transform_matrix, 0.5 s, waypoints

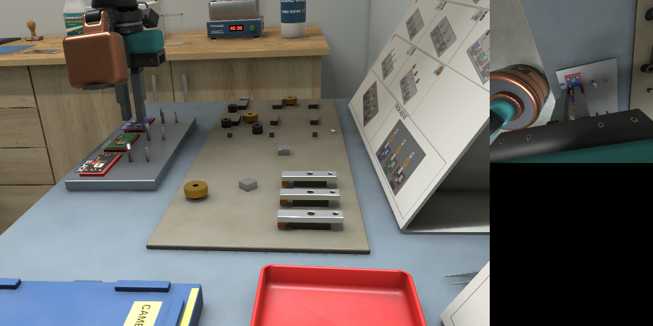R 686 88 37, 0 0 -100, 97 -23 0, 12. Camera 769 -625 230, 11 92 -38, 99 -14 -5
matrix: 0.227 0.974 -0.002 0.686 0.974 -0.227 0.000 0.088 0.000 -0.002 -1.000 0.037; gripper: 0.012

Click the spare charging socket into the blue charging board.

matrix: 0.227 0.974 -0.002 0.685 0.974 -0.227 0.001 0.085 0.000 -0.002 -1.000 0.037; gripper: 0.000
